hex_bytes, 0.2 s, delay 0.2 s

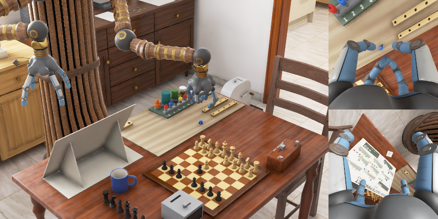R -509 953 1826, 0 100 0, 70 0 72, 195, tips 0 -110 179, 109 0 179, 0 109 179, -109 0 179. L 179 1160 2111, 4 98 21, 47 -20 86, 15, tips 0 47 179, 42 0 179, 0 12 146, -42 0 179. Base. Camera 2042, 0 49 87, 100 1 0

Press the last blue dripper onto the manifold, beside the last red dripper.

8008008008008008000008008008008008008008008008008008008007EA7CE88E72A821708F5D80080080080080080080082B7BF800800800800800800
